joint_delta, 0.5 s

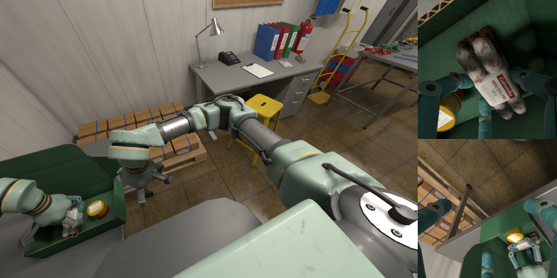R joints 77 8 -85 116 -148 111 138, 395 76 164, 17 17 -97, -36 93 10, 104, tips 0 -59 146, 52 31 147, -51 30 147. L joints 61 61 -81 104 -137 90 109, 448 356 35, 5 0 -100, 0 100 0, 45, tips 0 40 147, 20 -16 145, -20 -16 145. Torso joints 414. Base. Camera 98 -30 647, 60 -28 -75, -42 -91 0

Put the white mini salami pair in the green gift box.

R500500500500500500500501t500500500i500500500m500500500 L499501501501500499501528t500513500i519492501m481491501 B500500500
